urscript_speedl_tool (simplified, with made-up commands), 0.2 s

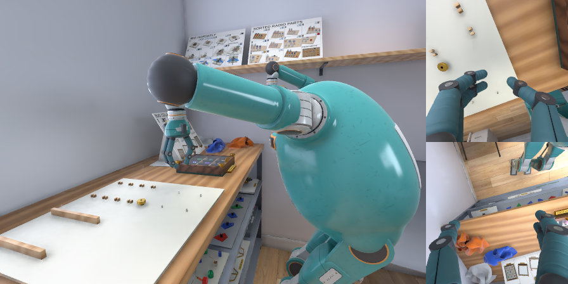R 323 54 1183, 0 100 0, -52 0 -86, 126, tips 0 -75 146, 12 74 147, -12 74 147. L -119 191 705, 1 100 1, 74 -1 67, 33, tips 0 26 146, 12 -25 147, -12 -24 147. Base. Camera 299, -1 17 98, 100 3 0

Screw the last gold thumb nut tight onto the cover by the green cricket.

right: speedl(in_tool([0.000, 0.000, 0.000, 0.00, 0.00, 0.00]), a=5)
right: rq_move(0)
right: set_thumb([0.000, 0.000, 0.000])
right: set_index([0.000, 0.000, 0.000])
right: set_middle([0.000, 0.000, 0.000])
left: speedl(in_tool([-0.003, -0.171, -0.001, -0.02, 0.02, -1.42]), a=5)
left: rq_move(187)
left: set_thumb([0.000, 0.000, 0.000])
left: set_index([0.000, 0.000, 0.000])
left: set_middle([0.000, 0.000, 0.000])
set_base([0.000, 0.000, 0.00])
